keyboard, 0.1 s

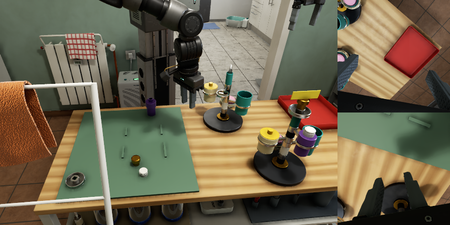R 71 482 742, 5 100 4, -60 0 80, 33. L 493 254 915, 0 100 0, 87 0 50, 110. Base. Camera 647, 0 58 81, 100 0 0

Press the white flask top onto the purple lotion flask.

R> a14 f8 s18 q3 z9
